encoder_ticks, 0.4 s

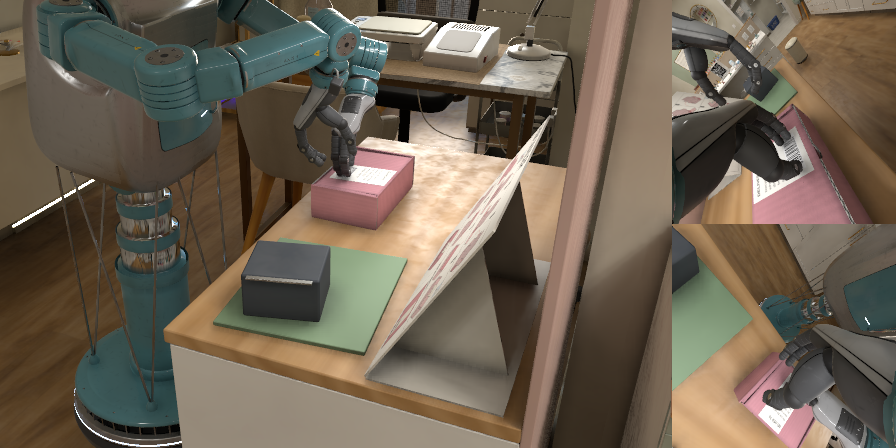R joints 92 27 -77 85 99 -97 -129, 516 -110 977, 42 24 -87, -90 -1 -44, 53, tips 15 13 124, 21 81 125, 4 80 125. L joints 61 19 -52 92 70 -77 -31, 494 9 902, 4 -1 -100, -9 100 -1, 36, tips 15 -21 124, 21 -72 125, 4 -72 125. Torso joints 282. Base. Camera 980 -1252 1486, -33 82 -47, 93 38 1
3091,2360,1171,3018,3174,949,579,53,15,13,124,21,81,125,4,80,125,2741,2264,1453,3089,2847,1177,1693,36,15,-21,124,21,-72,125,4,-72,125,282,0,0,2048

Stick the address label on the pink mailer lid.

3092,2360,1172,3020,3174,948,580,53,15,13,124,21,81,125,4,81,125,2750,2268,1460,3100,2856,1164,1702,35,15,-21,124,21,-72,126,4,-72,125,282,0,0,2048
